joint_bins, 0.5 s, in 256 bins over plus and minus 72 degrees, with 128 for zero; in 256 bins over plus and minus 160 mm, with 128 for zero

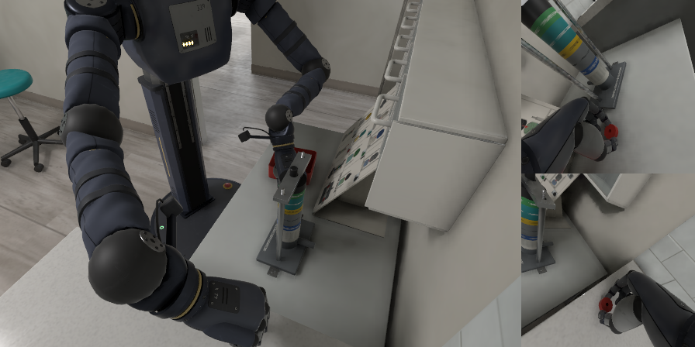R joints 69 29 -28 31 68 -79 -61, 709 -367 185, 0 0 -100, 67 74 0, 10, tips 15 31 124, 15 67 125, 6 44 73, -10 40 64, -21 39 58. L joints 41 24 -75 104 18 -66 50, 473 -9 17, 0 0 -100, -89 46 0, 10, tips 15 -30 124, 15 -67 125, 6 -43 71, -10 -41 63, -21 -39 57. Torso joints 682. Camera 865 -474 661, -53 51 -68, 69 72 0

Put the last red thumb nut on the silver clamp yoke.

127 131 129 146 128 119 139 0 128 129 128 128 127 128 128 128 124 128 128 125 128 128 126 134 128 131 137 135 117 127 0 128 128 128 128 128 128 128 128 125 128 128 126 128 128 125 128
